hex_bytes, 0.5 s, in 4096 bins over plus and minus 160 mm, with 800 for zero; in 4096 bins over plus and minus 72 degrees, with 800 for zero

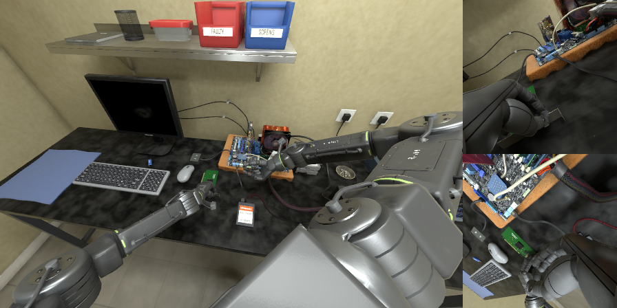R 60 485 420, -100 0 6, 0 100 1, 20, tips 12 23 104, 20 56 106, 5 56 105, -9 33 56, -18 33 51. L -80 626 386, 27 94 19, -7 22 -97, 0, tips 13 -37 103, 19 -44 105, 5 -44 105, -8 -34 51, -17 -33 46. Camera 644, 0 70 72, 100 0 0

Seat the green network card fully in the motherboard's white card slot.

7FF7F68E9800800800BE78008008008008008008008008008008008008008008008C57B34CB7B883A907FED8008008007F280F7FA8008008008027F67D77FC7F37EC
